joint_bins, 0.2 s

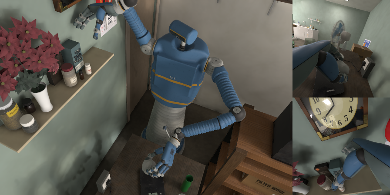R joints 171 32 49 87 88 111 -38, 591 -473 1907, 72 -23 -66, -31 -95 0, 154, tips 26 -17 196, 37 167 199, 7 168 200, -22 168 194. L joints 86 39 67 98 -3 47 -21, 874 120 1188, 53 -59 -61, -84 -49 -24, 76, tips 27 -20 198, 37 -120 200, 7 -125 200, -22 -119 194. Torso joints 529. Camera 1495 299 2590, -63 -24 -74, -42 90 6

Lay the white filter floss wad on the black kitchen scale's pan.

128 128 128 129 128 128 129 255 128 128 128 128 128 128 128 128 128 128 128 128 114 126 130 114 113 128 139 102 128 128 128 128 128 128 128 128 128 128 128 128 129
